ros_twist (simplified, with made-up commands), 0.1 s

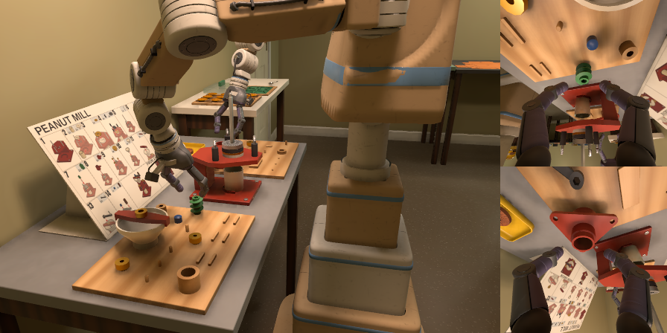R 441 -175 125, 21 37 -91, -87 49 0, 64, tips 0 -40 146, 0 40 146. L 417 193 87, -10 -42 -90, 97 -24 0, 49, tips 0 33 146, 0 -32 147. Base. Camera 64 969 478, 23 -90 -37, -97 -24 -2

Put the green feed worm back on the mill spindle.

right_twist: {linear: {x: 0.000, y: 0.000, z: 0.000}, angular: {x: 0.00, y: 0.00, z: 0.00}}
right_gripper: {position: 0.064}
right_thumb: {thumb_x: 0.000, thumb_y: 0.000, thumb_z: 0.000}
right_index: {index_x: 0.000, index_y: 0.000, index_z: 0.000}
left_twist: {linear: {x: 0.001, y: -0.011, z: -0.023}, angular: {x: 0.00, y: 0.00, z: 0.00}}
left_gripper: {position: 0.049}
left_thumb: {thumb_x: 0.000, thumb_y: 0.000, thumb_z: 0.000}
left_index: {index_x: 0.000, index_y: 0.000, index_z: 0.000}
cmd_vel: {linear: {x: 0.000, y: 0.000}, angular: {z: 0.00}}
